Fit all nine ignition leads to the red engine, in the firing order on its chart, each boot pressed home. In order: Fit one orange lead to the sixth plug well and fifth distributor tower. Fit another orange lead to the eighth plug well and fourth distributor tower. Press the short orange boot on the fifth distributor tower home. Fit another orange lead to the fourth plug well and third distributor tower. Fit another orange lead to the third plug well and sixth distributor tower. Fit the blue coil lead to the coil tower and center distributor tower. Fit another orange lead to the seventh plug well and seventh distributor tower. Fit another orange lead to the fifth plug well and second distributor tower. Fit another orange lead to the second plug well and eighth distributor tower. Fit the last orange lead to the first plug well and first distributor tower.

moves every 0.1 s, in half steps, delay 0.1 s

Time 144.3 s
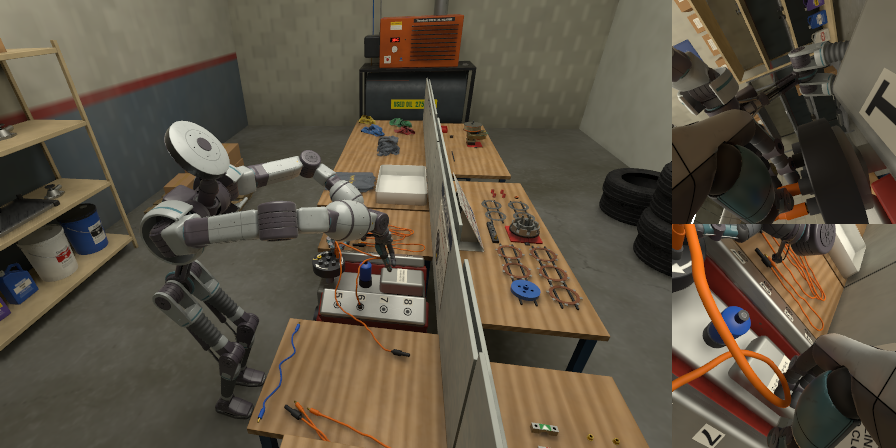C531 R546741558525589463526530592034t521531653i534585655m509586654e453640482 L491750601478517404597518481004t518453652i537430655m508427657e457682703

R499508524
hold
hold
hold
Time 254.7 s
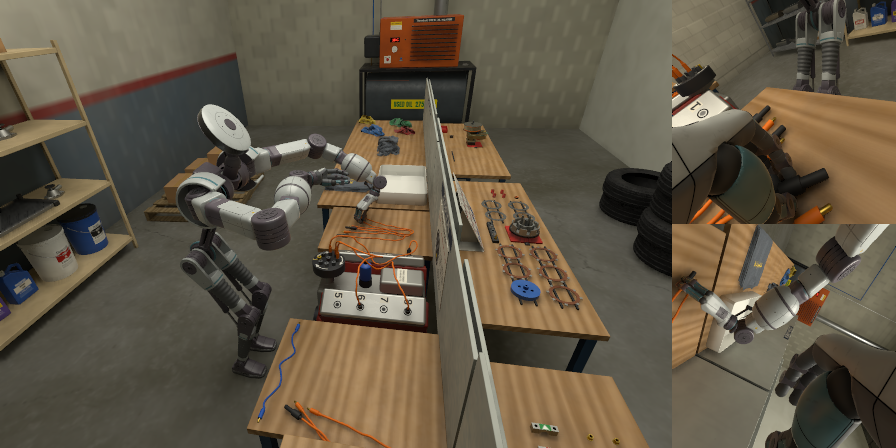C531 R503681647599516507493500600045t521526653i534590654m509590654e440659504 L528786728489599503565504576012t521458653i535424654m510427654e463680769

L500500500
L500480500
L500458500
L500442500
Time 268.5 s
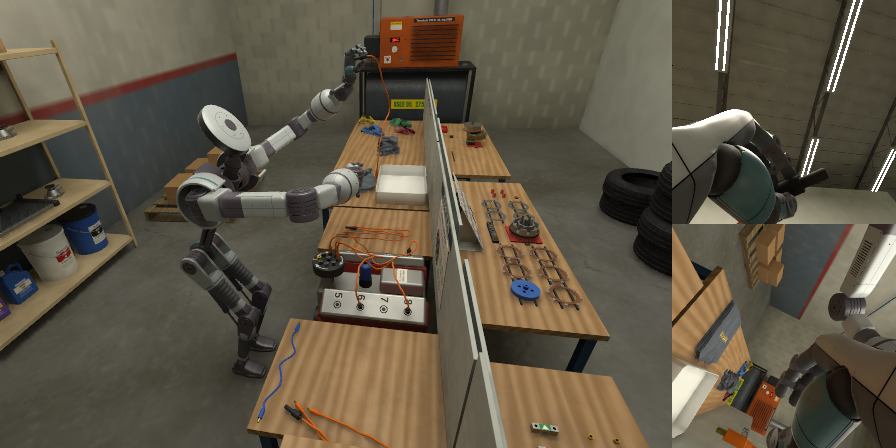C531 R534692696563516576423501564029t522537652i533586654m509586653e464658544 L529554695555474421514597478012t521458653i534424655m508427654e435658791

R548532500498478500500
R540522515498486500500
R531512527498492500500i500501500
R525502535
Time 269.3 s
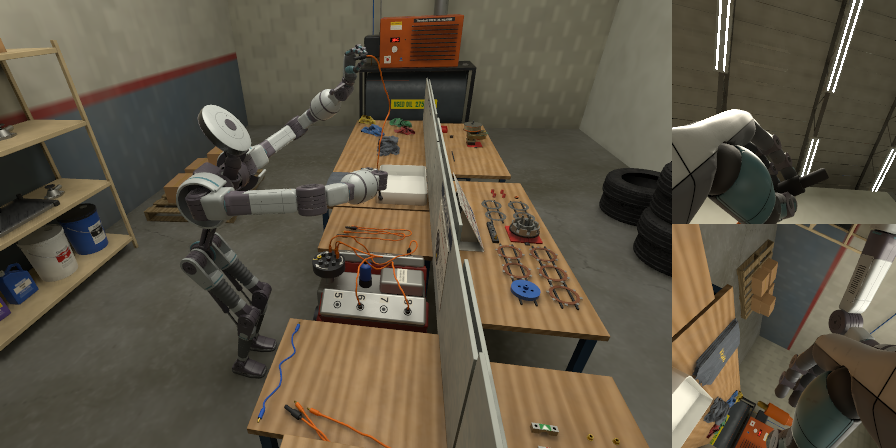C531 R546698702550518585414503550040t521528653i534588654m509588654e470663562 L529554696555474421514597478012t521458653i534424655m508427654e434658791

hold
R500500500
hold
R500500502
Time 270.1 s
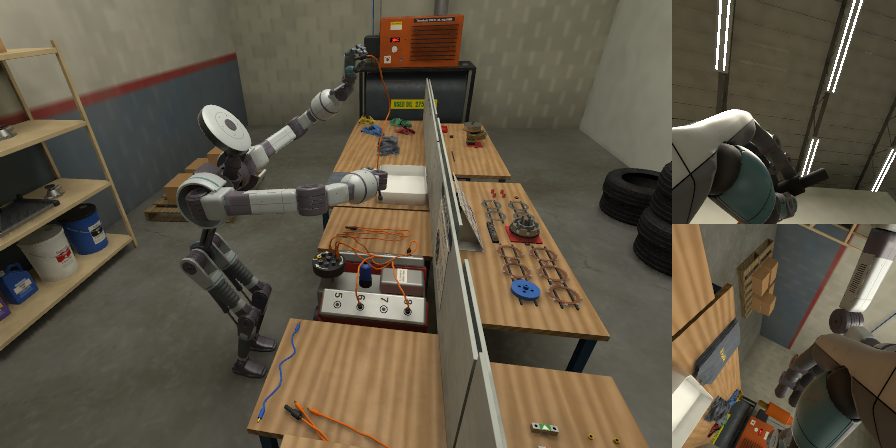C531 R546698702550519584414502551038t521529653i534588654m509587654e470662562 L529554695555474421514597478012t521458653i534424655m508427654e435658791

R502494504490502510500t500501500i500499500m501500500
R502498502492502508500t501505499i500498500m500498500
Rt500501500
R500500500t500503500m500499500
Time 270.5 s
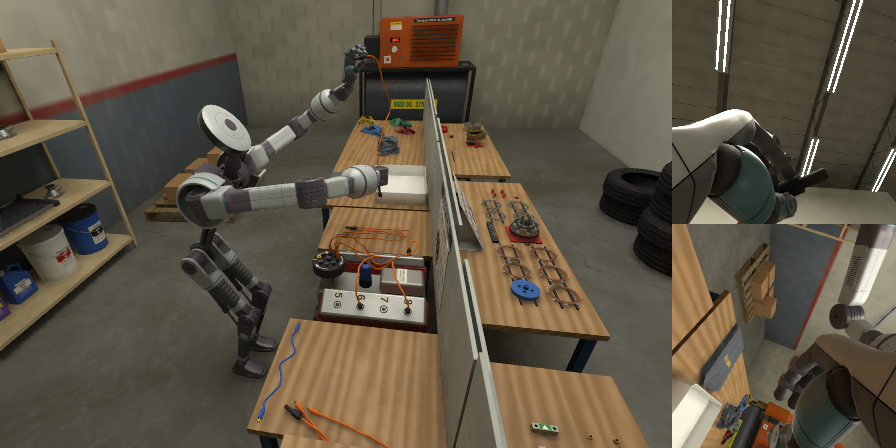C531 R547698703549529582414499551028t521535653i534583654m509583654e470656566 L529554695555474421514597478012t521458653i534424655m508427654e434658791

Rt500498500i500501500
R500500500t500502500i500497500m500497500
Rt500504500i500496500m500496500
Rt500504500m500495500
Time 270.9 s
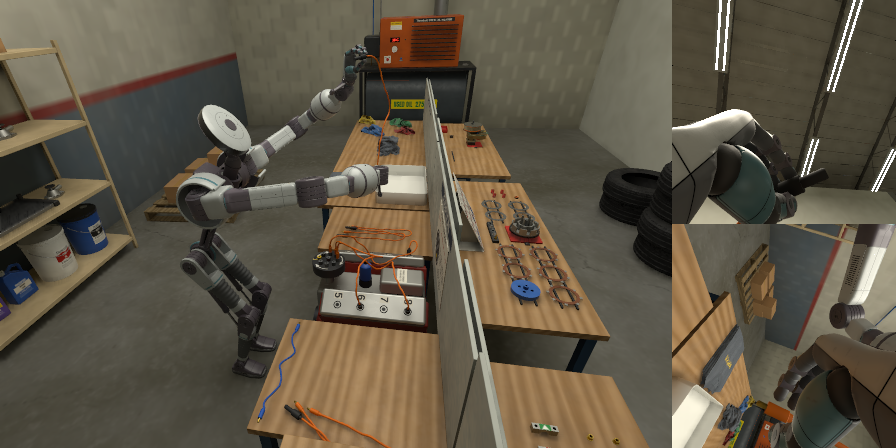C531 R547698703549529582414499551025t521536653i534582654m509581654e470656566 L529554695555474421514597478012t521458653i534424655m508427654e435658791

Rt500504500i500495500m500495500
Rt500504500i500496500m500495500
Ri500495500m500495500
Rt500504500i500495500m500495500
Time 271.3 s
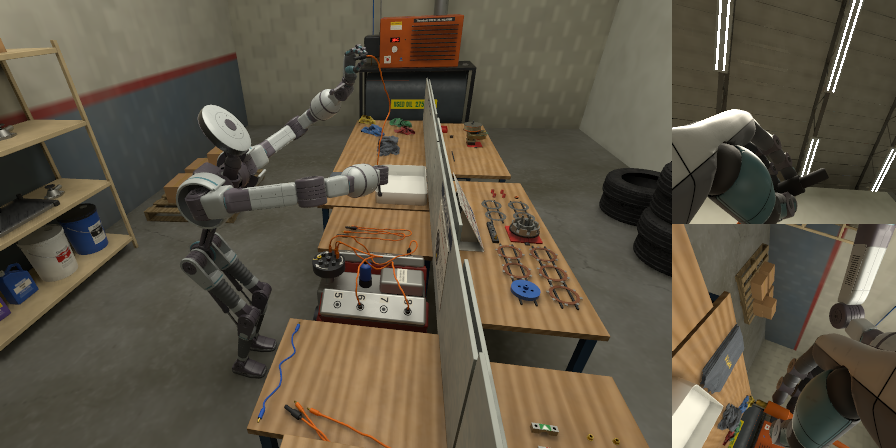C531 R547698703549529582414499551014t522541653i534576655m509575654e470656566 L529554695555474421514597478012t521458653i534424655m508427654e435658791

Rt500504500i500495500m500495500
Rt500499500i500500499m500495500
Rt500504499i499498499m500499499
Rt501511497i499495499m500497498
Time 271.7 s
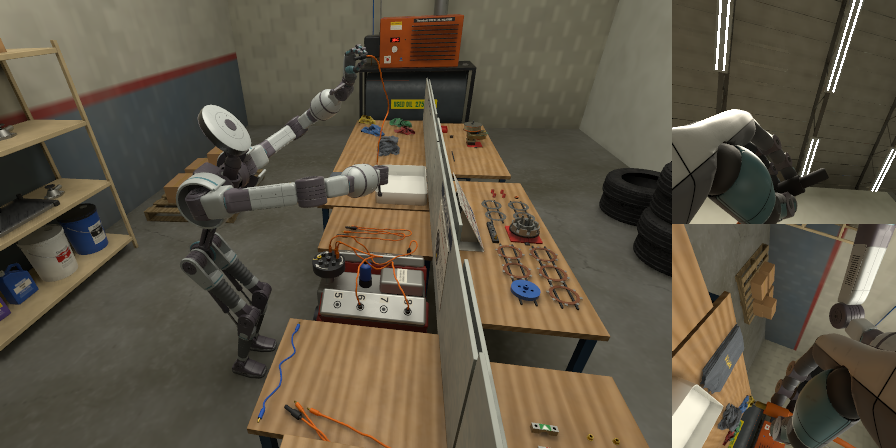C531 R547698703549529582414499551011t521541654i534573654m509570655e470656566 L529554695555474421514597478012t521458653i534424655m508427654e435658791

Rt501518494i499492498m499496497
Rt502517494i499491497m499493497
Rt502517495
hold
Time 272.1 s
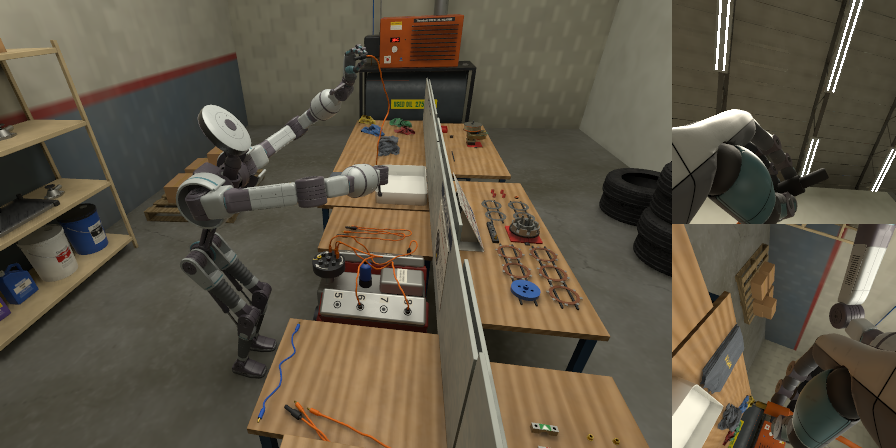C531 R547698703549529582414499551007t521544653i534573654m509571654e470656566 L529554695555474421514597478012t521458653i534424655m508427654e435658791

hold
hold
Rt502513496i499494498m500495498
Rt501504498i499499499m500501499
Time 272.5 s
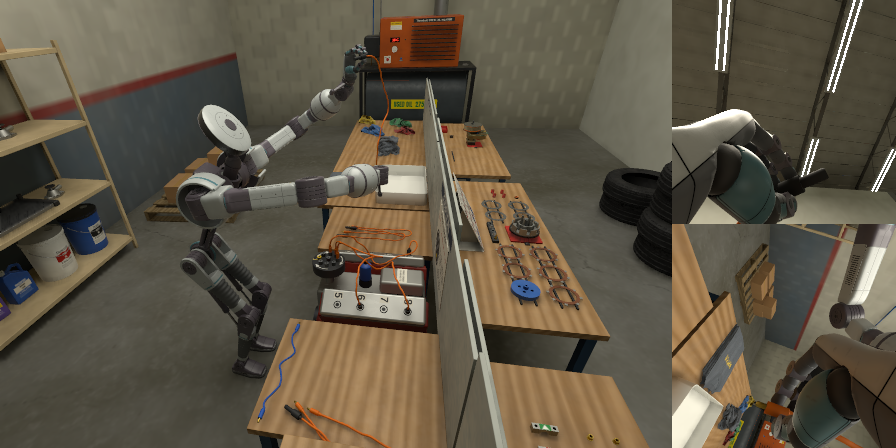C531 R547698703549529582414499551008t521544653i534573654m509571654e470656566 L529554695555474421514597478012t521458653i534424655m508427654e435658791

Rt500496500i500505500m500507500
Rt500493500i500506500m500508500
Rt500493500i500505500m500507501
Rt500496500m500503500
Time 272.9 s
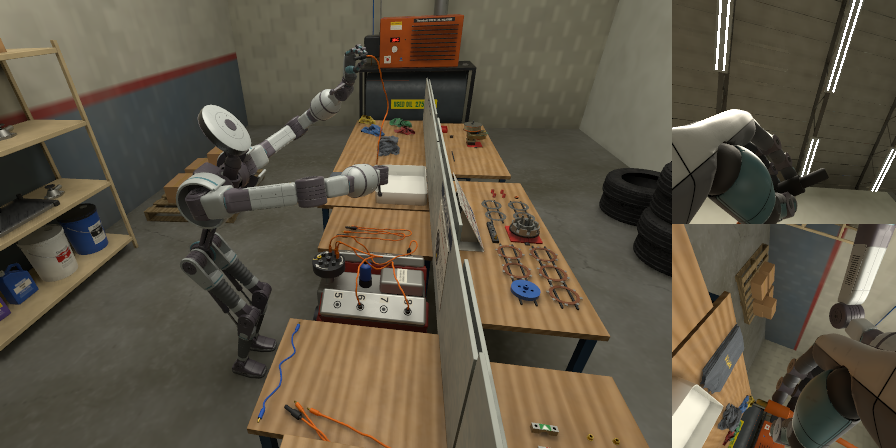C531 R547698703549529582414499551020t521538653i534578654m509578654e470656566 L529554695555474421514597478012t521458653i534424655m508427654e435658791

hold
Rm500499500
Ri500499500
R498500498i500500501m500500501
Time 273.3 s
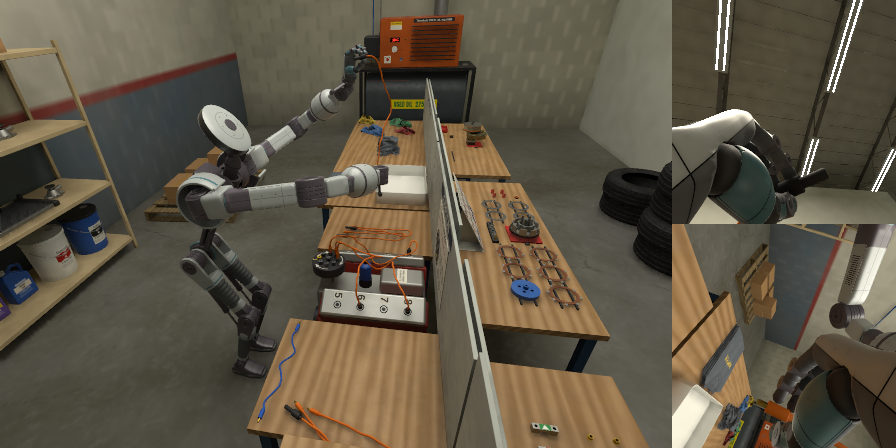C531 R547698703549529582414499551022t521537653i534579654m509579654e470656566 L529554695555474421514597478012t521458653i534424655m508427654e435658791

Rt500504500i500497500m500497500
Ri500495500m500495500
Ri500494500m500495500
Rt500504500i500495500m500495500
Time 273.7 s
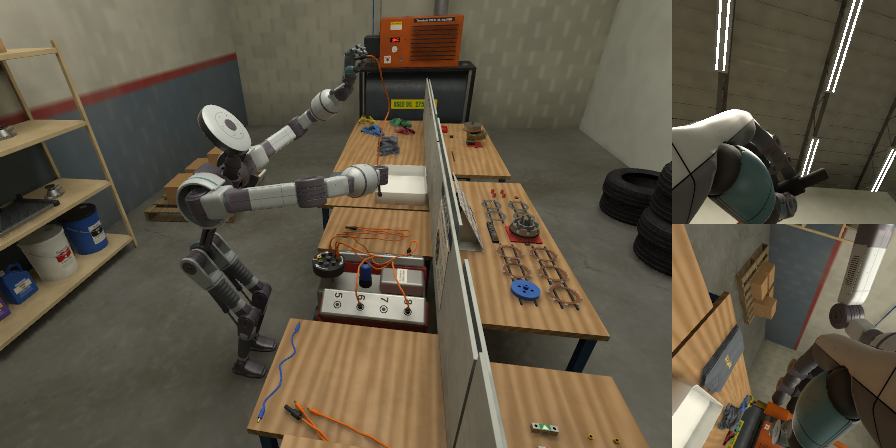C531 R546698703549529582414499551014t521540653i534575655m509575655e470656565 L529554695555474421514597478012t521458653i534424655m508427654e435658791

Ri500494500m500495500
Rt500499500i500499500m500495500
Rt500501500i500498500m500499500
Rt501508498i499496498m500498498
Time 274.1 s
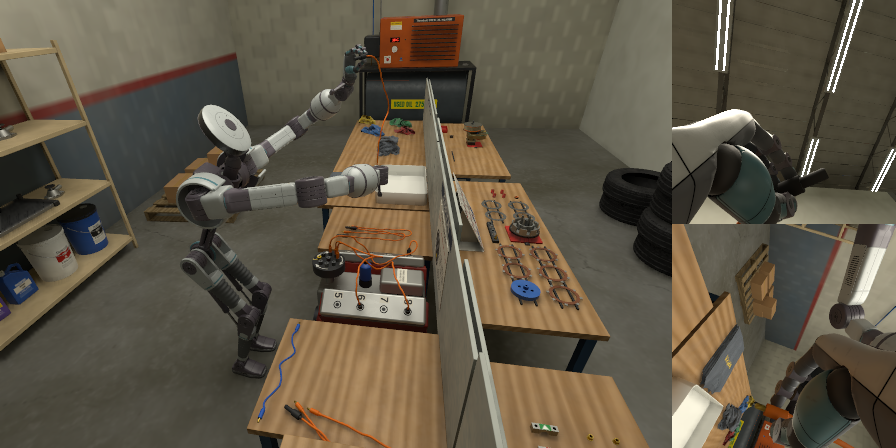C531 R546698703549529582414499551012t521539653i534572655m509570655e470656565 L529554695555474421514597478012t521458653i534424655m508427654e435658791

Rt502515495i499493497m500496497
Rt502518495i498492497m499494497
Rt502517495i498491497m499492497
hold
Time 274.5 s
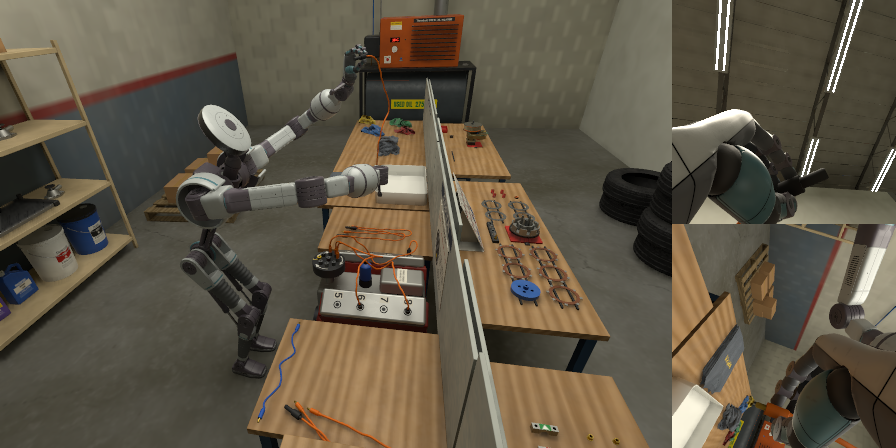C531 R546698703549529582414499551008t521543653i534572655m509571654e470656565 L529554695555474421514597478012t521458653i534424655m508427654e435658791

hold
hold
hold
Rt502519494i498489497m500491496 L506526502512504496500
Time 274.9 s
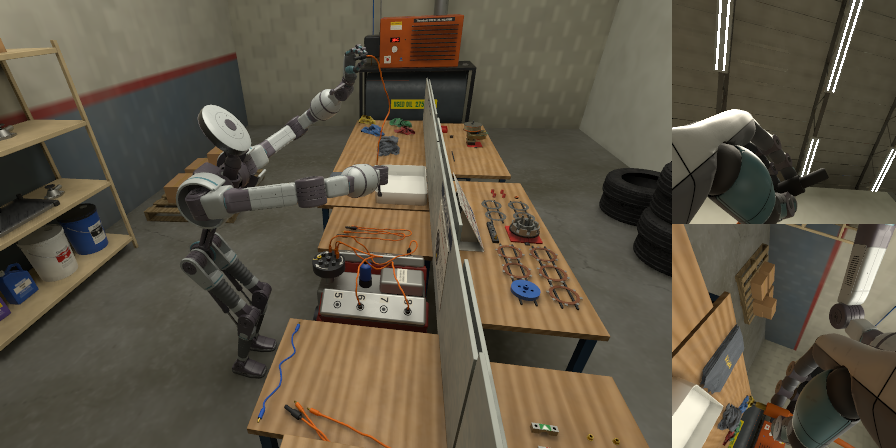C531 R546698703549529582414499551008t521543653i534572655m509570654e470656565 L529554695555474421514597478012t521458653i534424655m508427654e435658791

Rt503528489i497485494m499487493 L514556504524506495500
Rt504529489i497484494 L522580511532508495500t504469488
R498500496t504530489m498486494 L524588511536510495500e476486511
R483490473500502500500 L526596509538512497500t504470489i497516495m499514494e484480505
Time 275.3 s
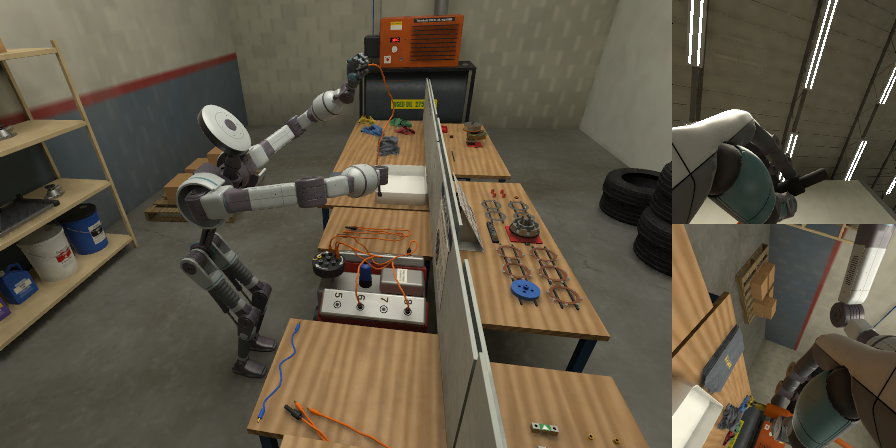C531 R546698703549529582414499551007t521543653i533571655m508570654e470656565 L533570697550489414517598497012t521458653i534424655m508427654e431657793

R468480445500504500500 L524596505540512495500
R453470420500506500500 L522594503540510495500
R447464410500506502500t504530488i497483494m500486493 L522590501540510495500
R443464406502508502500 L524592503538512491500
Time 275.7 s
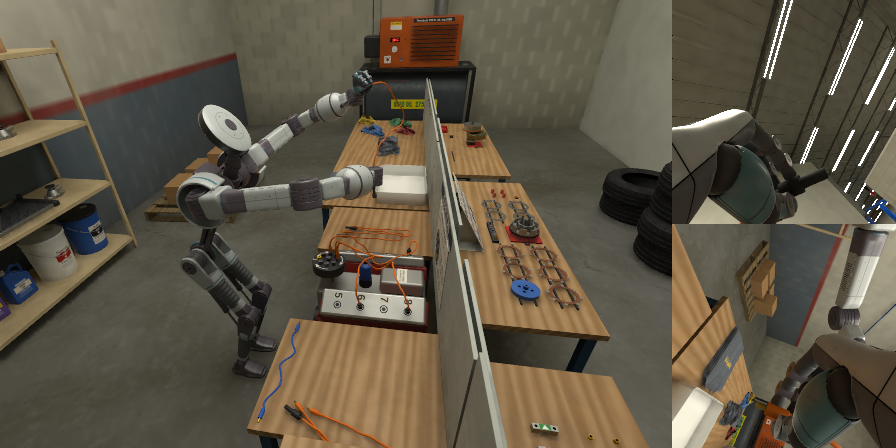C531 R538693688553529580417499555007t521543653i533571655m508570654e464650546 L537591698543512411522595523012t521458653i534424655m508427654e430654793

R443470408502508502500e448468394 L524594507536514487500
R443482408500506502500e443472402 L526592507533518485500
R443490408500506502500e437480402 L524586503529520481500
R443500404500506502500e435492404 L522584501525520477500
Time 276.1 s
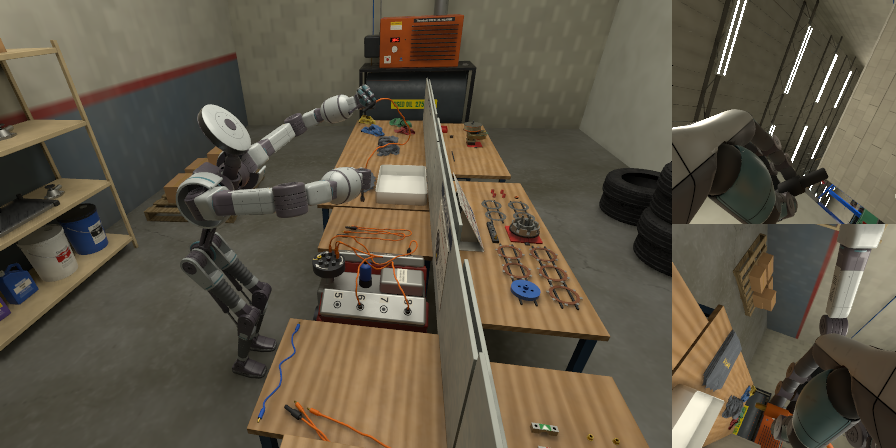C531 R526688669557529576420498561007t521543653i533571655m509570654e451645524 L542611699535528411536584540012t521458653i534424655m508427654e437653789

R443500402500506502500e431494408 L520582499525520477500
R443498402500506502500e425496409 L520578499523522475500
R441502404500508502500e421496415 L520578499523522475500e547490462
R443502404500508502500e417496419 L520578499523522475500e547488460
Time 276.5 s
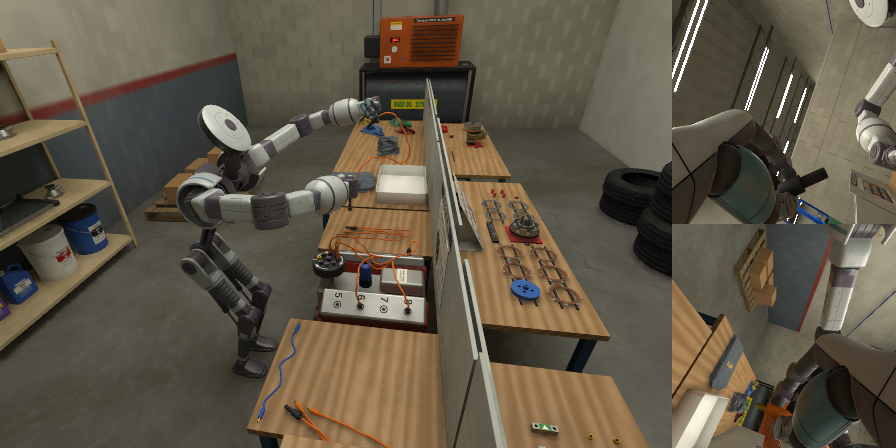C531 R514688648562530573424497565007t521543653i533571655m509570654e436644504 L546629699527537411556569546012t521458653i534424655m508427654e446652782

R443498406500506502500e413498423 L520576497523522475500e541490459
R441502404500506502500e408502427 L520588489523516477500e537500467
R441502404500508502500e402502431 L519594475521510477500e525508479
R443498404500508502500e398502435 L513592456515498478500e504514498
